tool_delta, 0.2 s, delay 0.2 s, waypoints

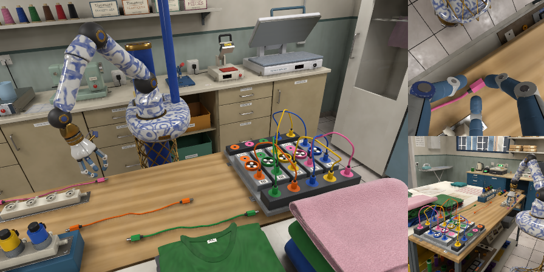R -466 564 788, 23 97 7, 70 -12 -70, 30, tips 0 -23 146, 20 11 147, -20 11 146. Base. Camera 612, -3 48 88, 100 7 0

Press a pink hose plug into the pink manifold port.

R494507511500500500501t500500500i500500500m500500500 B500500500
